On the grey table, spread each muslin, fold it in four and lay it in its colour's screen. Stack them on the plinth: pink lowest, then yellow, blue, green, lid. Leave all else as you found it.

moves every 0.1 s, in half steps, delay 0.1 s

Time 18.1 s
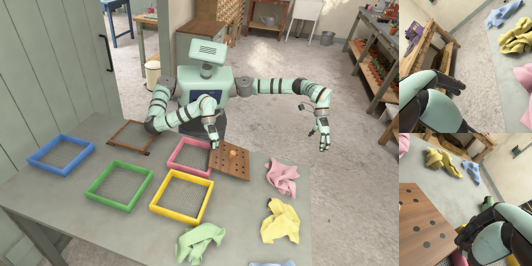C539 R522680448500600499523499403000t510539600i518542602m504545603e448670478 L639663442499600500483500599081t513510603i518411604m503410605e646642535

R481498505502504501500i500508503
hold
hold
hold
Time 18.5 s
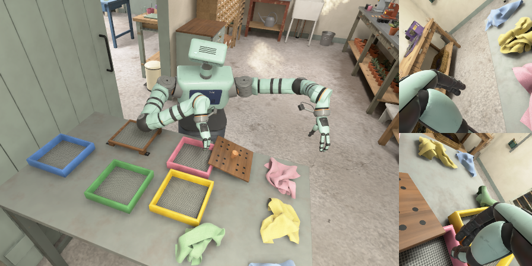C539 R517680448500600499520499402009t512528605i518551606m504551605e446669478 L639663442499600500483500599081t513510603i518411604m503410605e646642535

R512496504500498503500
R528496507502496504500t500494500i500506500m500506501
R544496510504494508500t500488500i500511500m500511501
R555496511504492511500t500484500i500516500m500516500
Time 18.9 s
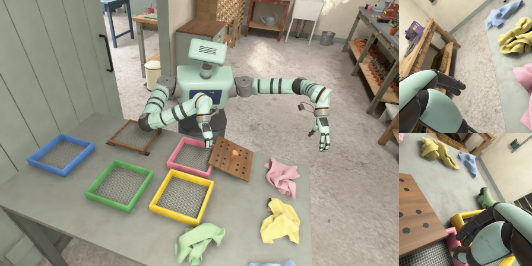C539 R520680449498600500522501402011t512527605i518552606m504552605e449668477 L638663442499600500483500599081t513510603i518411604m503410605e646642535

R560496512504492511500t500483500i500516500m500516500e568490496
R560494512505492509500
R558494511505492509500
R558496511502490510500
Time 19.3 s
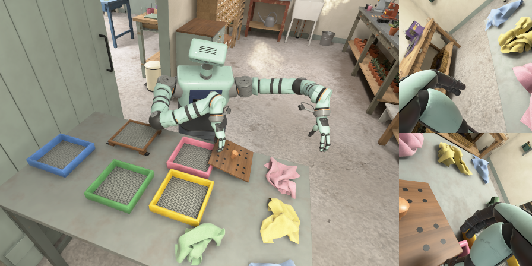C539 R533679451489599504527507404047t512510605i518569606m504569606e463663476 L639663442499600500483500599081t513510603i518411604m503410605e646642535

R560496512502490510500
R560496512505492509500e574496514
R558496511505492509500
R558496511502492510500
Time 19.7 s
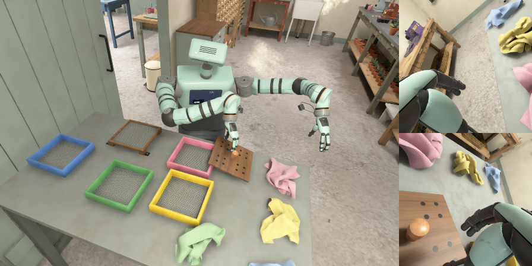C539 R547679453480598507532513406051t512507605i518571606m504571606e478659478 L639663442499600500483500599081t513510603i518411604m503410605e646642535

R554498513502492510500e559476522
R544506512502492507500e545474518
R518524509e516496505
R495542506500498500500e488522496
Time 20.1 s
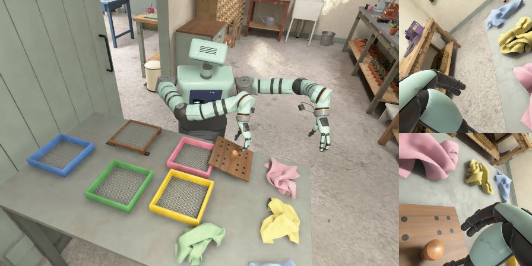C539 R559681455472595509537519409051t512507605i518571606m504571606e491654482 L639663442499600500483500599081t513510603i518411604m503410605e646642535

R486540504
R488528506
R493512505
hold
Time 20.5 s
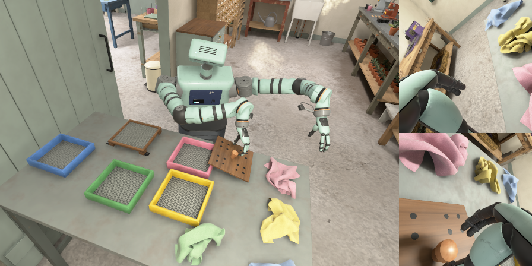C539 R558689455472595509537519409051t512507605i518571606m504571606e488658481 L638663442499600500483500599081t513510603i518411604m503410605e646642535

hold
hold
hold
hold
R497496500
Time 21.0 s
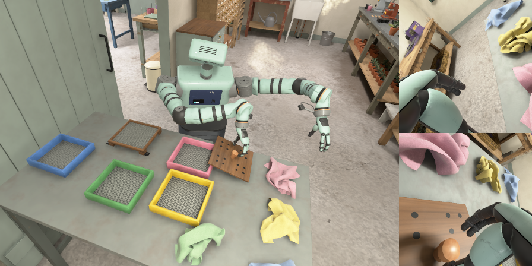C539 R558689455472595509537519409051t512507605i518571606m504571606e488659481 L639663442499600500483500599081t513510603i518411604m503410605e646642535

hold
R496498502
hold
hold
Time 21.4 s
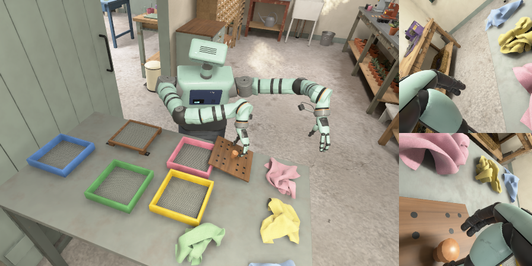C539 R557689455472595509537519409051t512507605i518571606m504571606e488659481 L639663442499600500483500599081t513510603i518411604m503410605e646642535

hold
R495502503
R493510505
R492518504
R491524505
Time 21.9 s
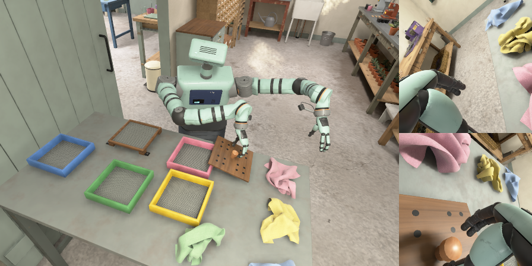C539 R557691455472595508537519409051t512507605i518571606m504571606e488660480 L639663442499600500483500599081t513510603i518411604m503410605e646642535

R489526507
R489526507
R491520505
R493510502
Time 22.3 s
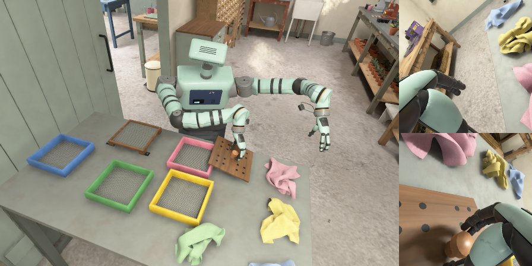C539 R555698456472596509537519409051t512507605i518571606m504571606e485664480 L639663442499600500483500599081t513510603i518411604m503410605e646642535

R496504502
hold
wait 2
R497496503t500504500i500497500m500495500
R497496503500500497500
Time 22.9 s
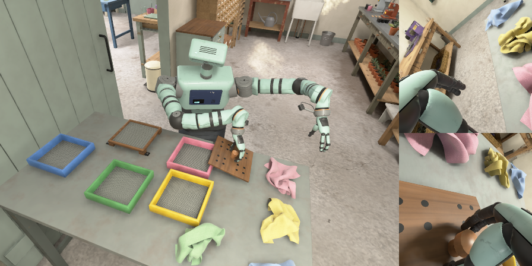C539 R555699456472595509537519409051t512507605i518571606m504571606e485665480 L639663442499600500483500599081t513510603i518411604m503410605e646642535

Rt500504500i500497500m500495500
Rt500504500i500496500m500494500
Rt500504500i500495500m500494500
Rt500504500i500495500m500494500
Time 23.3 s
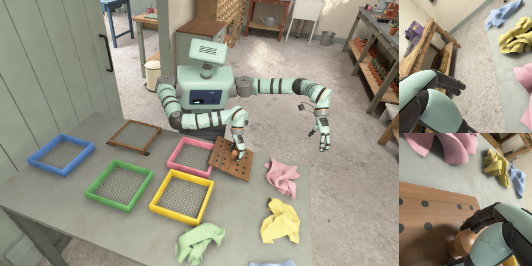C539 R555699456473596509538519409043t512511605i518568606m504565606e484665480 L639663442499600500483500599081t513510603i518411604m503410605e646642535

Rt500504500i500494500m500494500
Rt500504500i500493500m500494500
Rt500505500i500493500m500494500
Rt500505500i500493500m500494500
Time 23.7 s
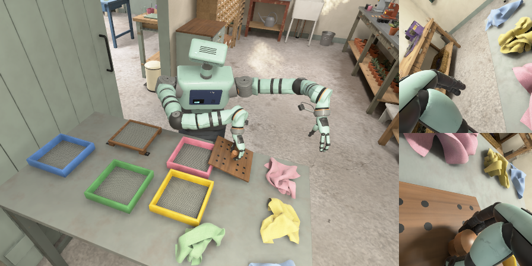C539 R555699456473596509538519409031t512515605i517561606m504558606e484665480 L639663442499600500483500599081t513510603i518411604m503410605e646642535

Rt500505500i500493500m500494500
Rt500505499i500493499m500499499
Rt500506500i500498499m500500499
Rt500504499i500496499m500497499 L497496503
